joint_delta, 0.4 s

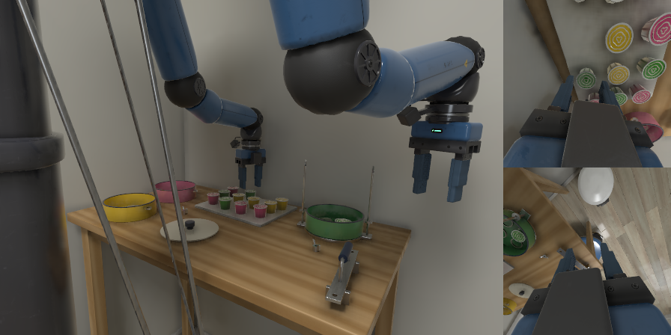R joints -6 12 92 0 -104 6, 509 -170 182, 0 0 -100, 0 -100 0, 50. L joints 28 16 67 0 -82 -118, 471 422 67, 0 0 -100, -100 0 0, 50. Torso joints 845. Base. Camera -47 -449 317, 51 84 -19, 86 -51 2

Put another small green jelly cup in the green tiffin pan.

L500513442500544500500 B500500500
